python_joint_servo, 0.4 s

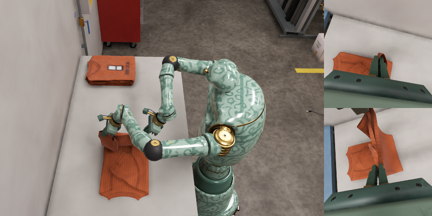R joints 110 -7 -103 99 -142 92 73, 442 123 243, 55 11 -83, 19 -98 0, 6. L joints 103 28 -102 82 89 -82 -83, 652 170 241, 53 10 -84, 20 -98 0, 3. Torso joints 349. Base. Camera 249 1101 1563, 7 -66 -75, -99 -16 5
right.servo_j([1.913, -0.119, -1.805, 1.728, -2.471, 1.608, 1.283])
right.gripper.move(0.006)
left.servo_j([1.794, 0.484, -1.785, 1.438, 1.552, -1.432, -1.456])
left.gripper.move(0.003)
torso.move(0.349)
base.move(0.000, 0.000, 0.000)

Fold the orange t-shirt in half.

right.servo_j([1.919, -0.039, -1.815, 1.805, -2.480, 1.599, 1.287])
left.servo_j([1.785, 0.408, -1.778, 1.378, 1.558, -1.444, -1.437])
left.gripper.move(0.001)
base.move(-0.005, 0.024, 0.002)
